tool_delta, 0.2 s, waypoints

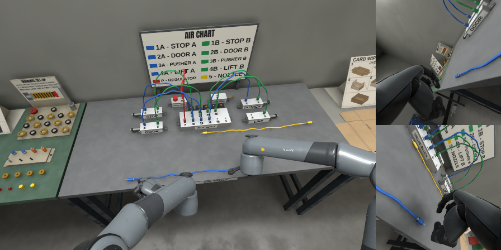R 281 782 441, 49 87 4, 3 -6 100, 10, tips 17 28 108, 26 65 109, 6 43 74, -13 41 66. L -205 782 290, -64 76 -6, 62 48 -62, 9, tips 18 -28 108, 26 -64 109, 6 -44 75, -13 -40 67. Base. Camera 854, -2 77 64, 100 3 0

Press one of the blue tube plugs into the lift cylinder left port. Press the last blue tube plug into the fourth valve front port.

R500500506497485504500t500500500i501500500m500500500r500500500 L515464522504495525501t500500500i500500500m500500500r500500500 B500500500
